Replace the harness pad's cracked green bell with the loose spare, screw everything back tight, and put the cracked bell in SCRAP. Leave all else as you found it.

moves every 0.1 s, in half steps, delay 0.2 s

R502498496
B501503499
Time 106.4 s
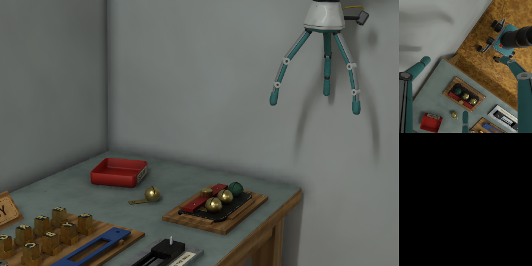C515 R563572583500600500465500406175t500404700i583548700m417548700e589467500

B505510495
B510521489
B515532484
B519541480
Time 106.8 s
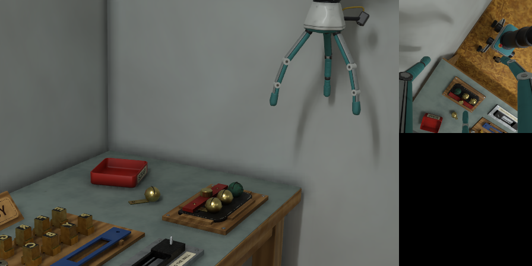C515 R562573583500600499464499407175t500404700i583548700m417548700e588467499

B523549476
B526554472
B528558470
R500498500 B530560469
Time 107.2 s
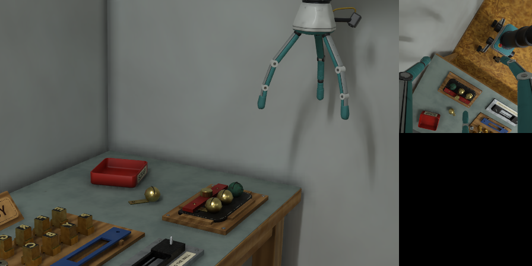C515 R554572571500600500458500409175t500404700i583548700m417548700e577468487

B530561468
B530560469
B528557471
B526552473
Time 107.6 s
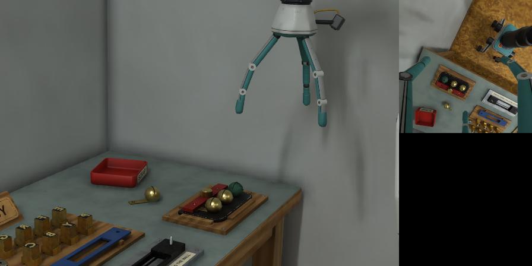C515 R543572557500600500450500414175t500404700i583548700m417548700e558468473

B522546476
B518538480
B513529485
B509519491
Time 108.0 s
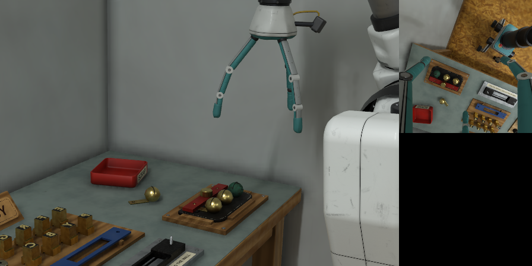C515 R532572547500600500443500418175t500404700i583548700m417548700e540467463

hold
hold
hold
hold
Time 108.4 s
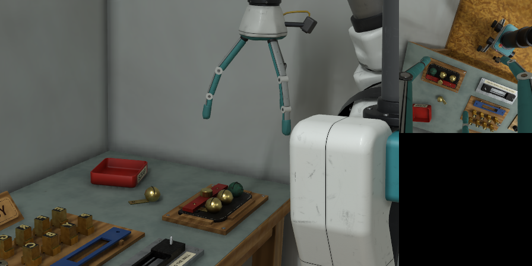C515 R528572544500600500441500419175t500404700i583548700m417548700e533467459

hold
hold
hold
hold
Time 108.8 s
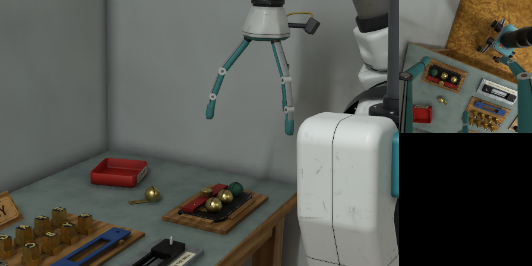C515 R529573545500600500442500419175t500404700i583548700m417548700e533467459

hold
hold
hold
R495506503500516500500t500505500i496498500m504498500
R491514511500532500500t500510500i491495500m509495500e479510522
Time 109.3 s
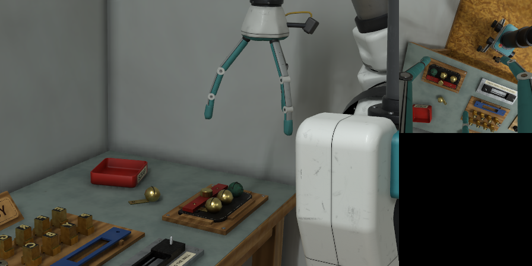C515 R529572545500600500442500419175t500404700i583548700m417548700e533467458

R483524521500550500500t500512500i490494500m510494500e466516531
R481530528500562500500t500511500i491495500m509494500e459520539
R480532531500568500500t500511500i491495500m509495500e453524541
R479534532502572499500t500511500i491495500m510495500e451528542
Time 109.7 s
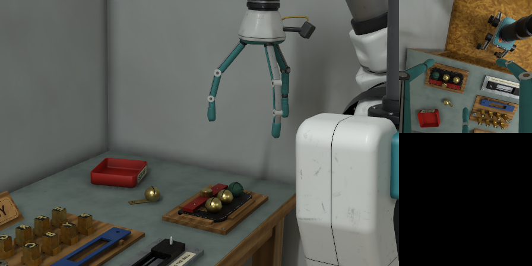C515 R527575547500600500429500430155t500416700i573542700m427542700e530469460

R479536532502574499500t500511500i491495500m510495500e450530540
R477536533502574499500t500511500i491494500m509494500e450534540
R477536533503574500500t500511500i490494500m509494500e450536540
R476536532501574502500t500511500i490494500m510494500e452538539
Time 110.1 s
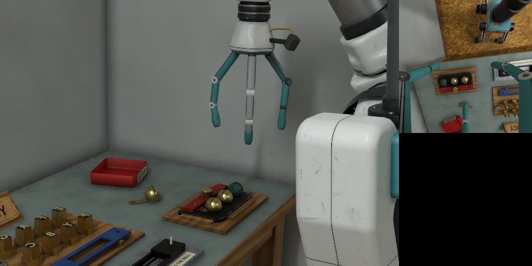C515 R524581552500600500407500462127t500431700i562536700m439535700e523473466

R477536530501574502500t500511500i490495500m510495500e454540539
R477536530500574500500t500511500i490494500m510495500e465532544
R479536532502574499500t500511500i490494500m510494500e477524548
R477534533502574499500t500512500i490494500m510494500e488514550
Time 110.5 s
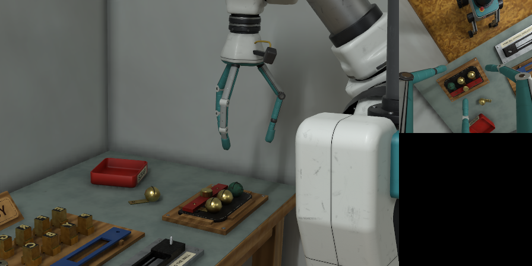C515 R520587558500600500400500502098t500445700i549528700m452528700e516479471

R479534532503574500500t500512500i490494500m510494500e491514550
R477536530501574502500t500512500i489494500m510494500e482524547
R477536530501574502500t500512500i489494500m511494500e478530545
R477536530500574500500t500513500i489494500m511494500e483528549
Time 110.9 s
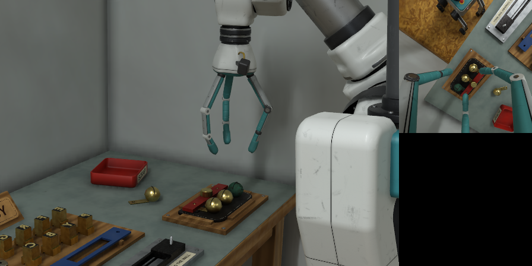C515 R517592563501600500409501541068t500461700i536521700m464521700e513482478

R477534533500574500500t500506500i491495500m510494500e482530547
R477536533500574500500t500504500i495497500m505497500e477536543
R477536533503574500500t500504499i496498499m504498499
R476538532503574500500t500502500i499499500m501500500
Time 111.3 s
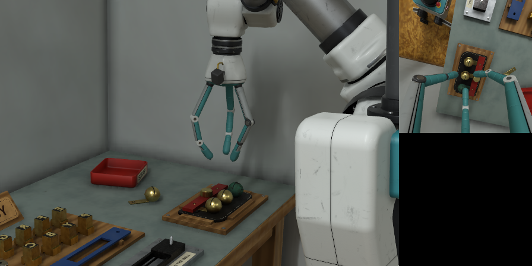C515 R513598569501600499432501573040t500474700i523513700m477513700e510486484

R477538530503574500500
R477540530501574502500e466556539
R479546532500574500500e470556541
R480550531500570500500
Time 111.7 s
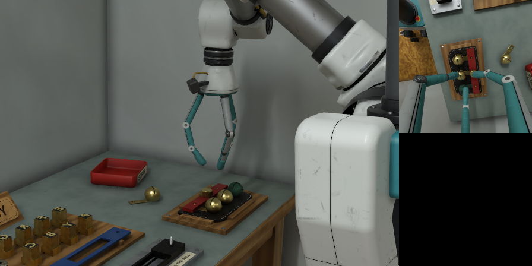C515 R509605574501600500466500594036t500476700i522512700m479513700e504493489

R484552523500554500500
R490548514501534502500
R496532505
R499518498
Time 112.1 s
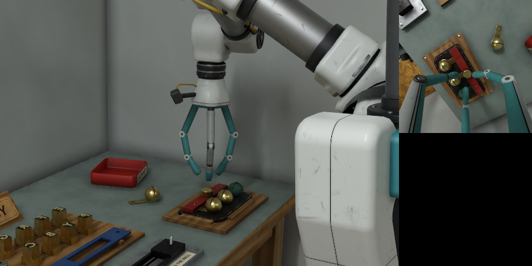C515 R506613579501600499500501600036t500476700i522512700m479513700e499502494

hold
R499500496502502499500
hold
hold
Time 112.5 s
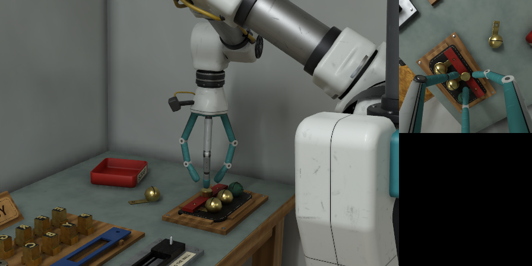C515 R506616580500600500505501600036t500476700i522512700m479513700e498504496

hold
R502510499500508500500t500502500i497499500m502498500
R502524499500516500500t500506498i493496498m506496498
R502534499500516500500t500502500i498499500m502499500
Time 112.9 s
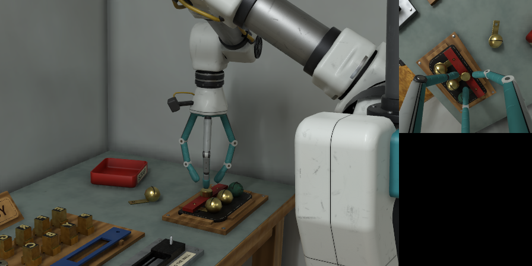C515 R506616580500600500505500600036t500476700i521512700m479513700e498505495

R500536497
R502524496501506502500t500498501m498501501
hold
hold
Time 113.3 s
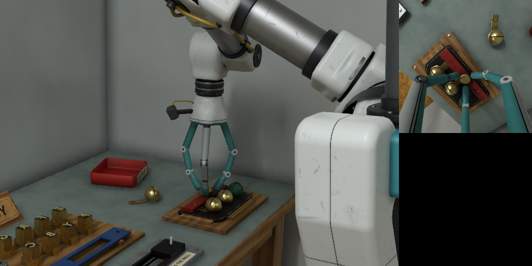C515 R506622580500600500513500599030t500479700i518511700m482511700e497508497

R500500497
hold
hold
hold
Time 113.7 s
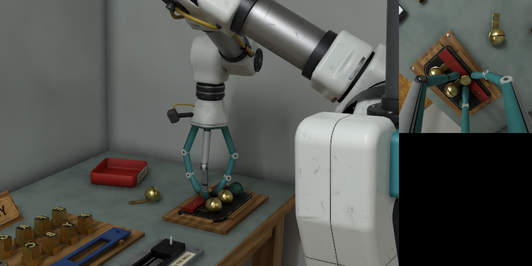C515 R506623580500600500514500599030t500478700i519511700m481511700e496508497

R500496497
R499494496
R499492496e505494504
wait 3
R499498496500498500500t500502500i499499500m501499500
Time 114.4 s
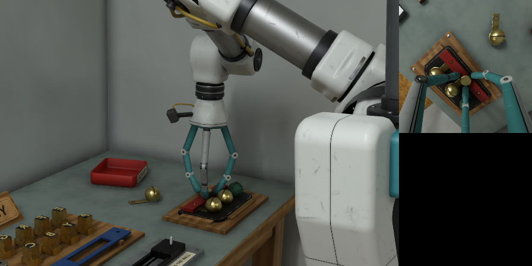C515 R506622580500600500514500599030t500478700i519511700m481511700e497507497

R499498496500494500500t500506500i495497500m505497500
R500496497500486500500
R500496497500476500500t500506500i495497500m505497500
R500496497500456500500t500506500i499500500m500500499
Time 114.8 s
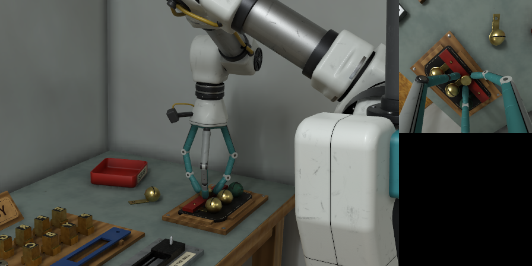C515 R506622580500600500513500599026t500481700i517510700m483510700e497507497

R500496497500432500500t500504499i494497498m506497498
R500498497500400500500t500509496i488492495m513494495e524476524
R502498499500376500500t500513494i482488492m521490492
R502496499500358500500e542458532
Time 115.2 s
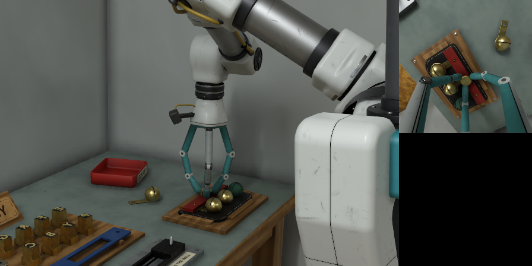C515 R506622579500600500493500600021t500485700i515510700m483508700e498506497

R500494497500350500500m521492493
R500494497500346500500m520492493e555452540
R499494496500344500500m520493493
R499494496500344500500
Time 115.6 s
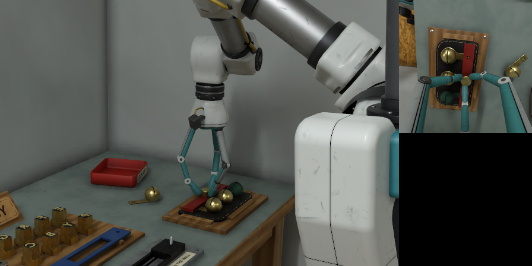C515 R506623580500600500430500572018t500486699i514508699m485507699e503500501

R499494496500344500500e551470538
R498494497500344500500e535482529
R499494496498346501500e517494517
R499494496498346501500e509500513
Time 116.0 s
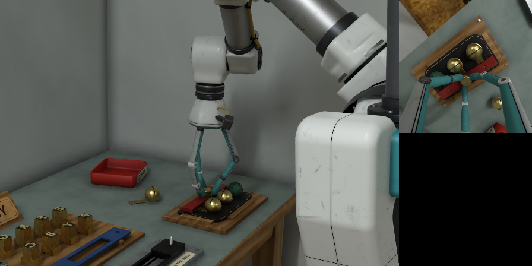C515 R506623580500600500400500497018t500486699i514508699m485508699e512492506

R499494496500346500500e501504509
R498494494500344500500e501504509
R500494493500344500500e500504507
R500496493500344500500e497506507
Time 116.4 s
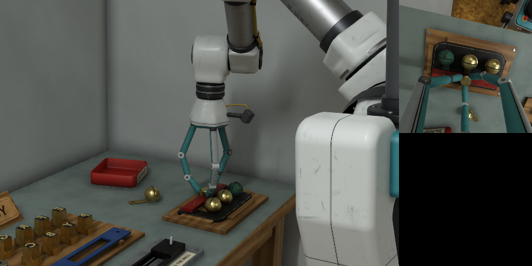C515 R506623580500600500435500424018t500486699i514508699m485507699e515491508

R500496493500344500500i483492494m521494493e496508505
R500496493500344500500e497508507
R503496493500346500500e497508507
R503496493500346500500e502504510
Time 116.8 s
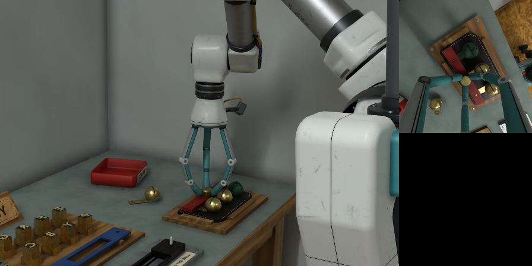C515 R506622580500600500513500401018t500486699i514507699m485507699e515491508

R503498493500346500500e502504510
R501498494500344500500e499506508
R501498494500344500500e500506510
R501498494500344500500i481492493m519493493e500506510
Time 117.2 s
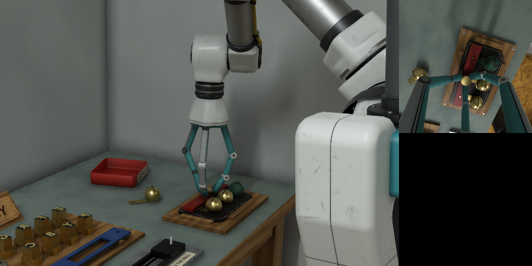C515 R506622580500600500582500443018t500486699i514507699m486508699e515490508

R502496496500346500500e501506509
R502496496500346500500e517498520
R502496496500352500500
R502496496500390500500
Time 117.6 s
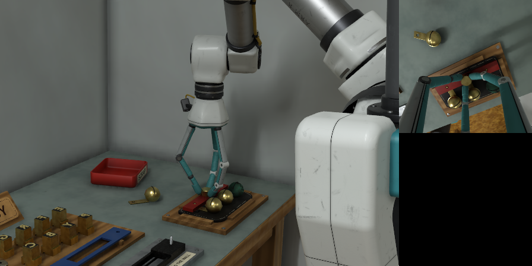C515 R506622580500600500598500522018t500486699i514508699m486508699e515490508

R503494498
R502496499500472500500
hold
hold
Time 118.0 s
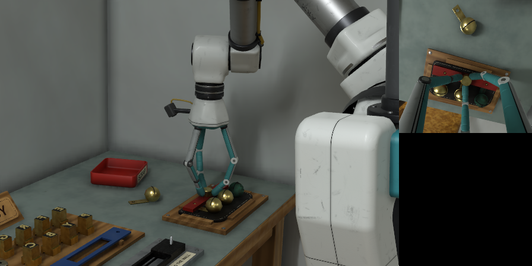C515 R506622579500600500564500577018t500486698i514508699m485508699e520488511

hold
R500494497500512500500t500509497i486494495m515495495
R500494497500530500500t500503499i495498498m505498498
R502494496500572500500t500499500i501500500m499500500
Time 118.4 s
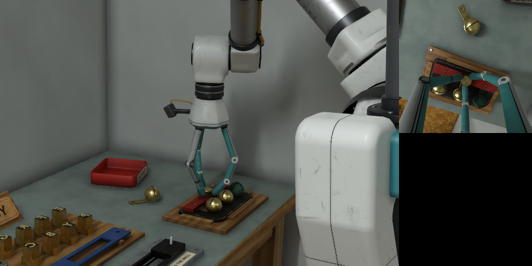C515 R506622580500600500561500579018t500486698i514508699m485508699e521488512

R502494496500612500500t500499500i501501500m499500500
R502492496500644500500t500499500i501502500m499500500e429546462
R500492497500658500500t500498500i500502500m498501500
R500494497500664500500t500498500i501502500
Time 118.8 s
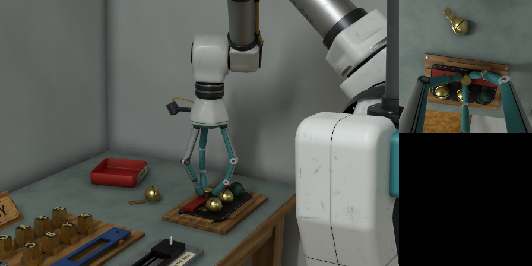C515 R506622580500600500582500558022t500484699i517508700m484509699e517489509

R500496497502666499500
R500496497502666499500
R500496497502666499500t500499500
R500496497500666500500
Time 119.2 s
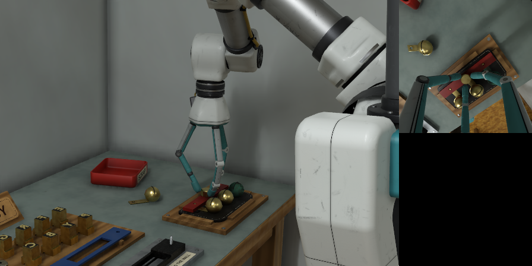C515 R506622580500600499597500476027t500482699i518510700m482510699e506497502

R500498497500666500500
R500498497500668500500e466552490
R500498497502668499500
R500496497502668499500e487524499
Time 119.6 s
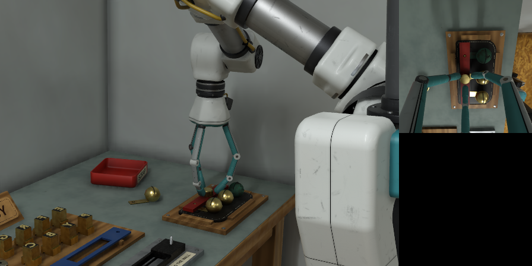C515 R506621580500600499542500409028t500480699i518511700m482510699e498506497

R502496499502666499500e491518501
R500496497500666500500e502502510
R502498499500666500500e499508508
R500498497500668500500t500499500e502502510
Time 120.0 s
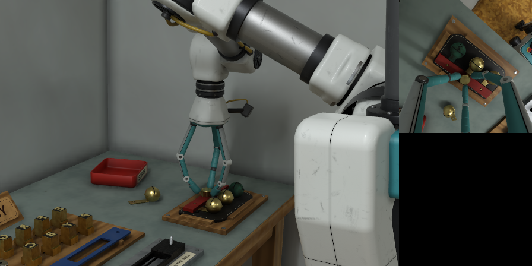C515 R506621580500600500455500411027t500480699i518511700m482510699e494511495

R500498497500668500500m499501500e500504507
R500496497500668500500t500499500e504498509
R500498497500668500500t500499500e500504507
R502498499500666500500e499506506
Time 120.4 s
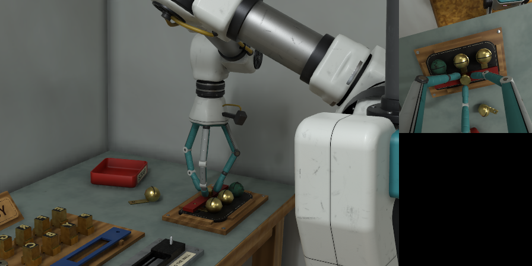C515 R506621580500600500402500479028t500480699i518511700m482510699e494511495

R500500497500666500500e499506506
R500502497500666500500e492518503
R502502496500660500500
R502500496500618500500
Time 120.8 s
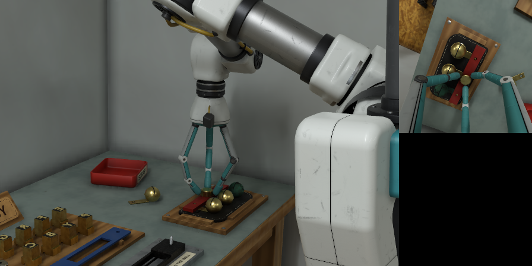C515 R506622580500600500422500563029t500479699i518511700m481511700e494511495

R500498497502570499500
hold
hold
hold
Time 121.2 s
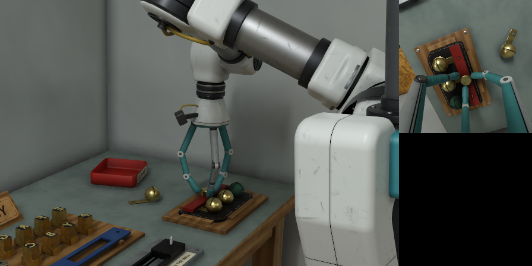C515 R506622580500600500481500598030t500479699i518511700m481511700e492515494

hold
R500498497500498500500t500502500i498498500m503499500
R500498497500492500500t500504500i496497500m504498500e506494513
R500498497500472500500i496497500m504498500
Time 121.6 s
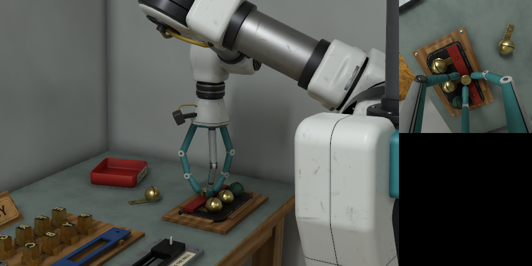C515 R506622580500600500486500599029t500479699i518511700m481511700e492515494

R500496497500448500500t500504500i499500500m504497500
R500496497500410500500t500504501m504497500
R500496497500378500500t500500501i498498499m501499499e521472519
R500496497498354501500t500504498i490493496m508497497
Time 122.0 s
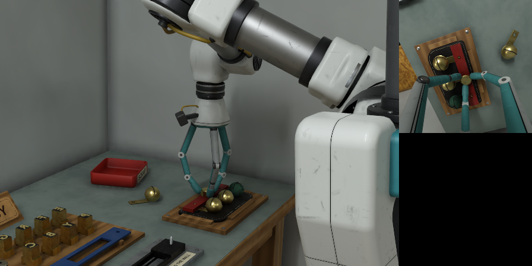C515 R506622580500600500470500595022t500483699i516510700m485508700e493513494

R500496497498344501500t500509496i484489494m515495494
R500496497500340500500t500513495i481489493m519491493e535458529
R500496497501338502500t500507498i487492496m513494496
R500494497501338502500i487491495m514494495e546450534
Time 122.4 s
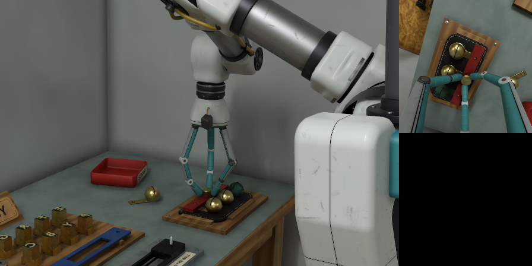C515 R506622580500600500413500549019t500485699i514509699m485506699e496508497

R500494497500338500500t500506498i488491496m514496496
R500494497500338500500e552454539
R500494497500338500500
R501496494500338500500
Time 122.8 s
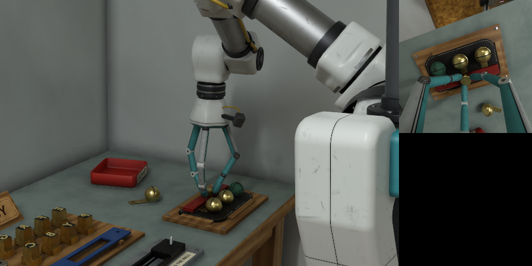C515 R506622580500600500406500465019t500485699i514509700m485506699e503501500

R501496494500338500500
R501496494500338500500t500508497i487491494m516495494e547472536
R502494496500338500500t500510497i486490494m518494494e531486527
R502496496500338500500t500511496i484489493m520494493e516496516
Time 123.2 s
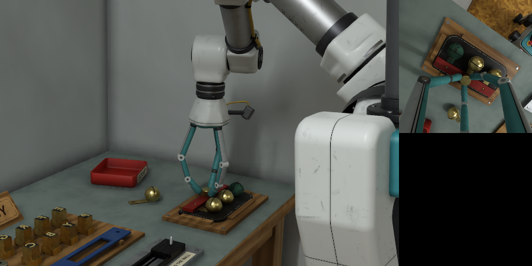C515 R506622580500600500466500406019t500484699i513508700m485505699e511493506

R502496496500338500500e504502509
R502496496500338500500i484490493e499506506
R502496496500338500500e496506505
R502496496500338500500e497506507
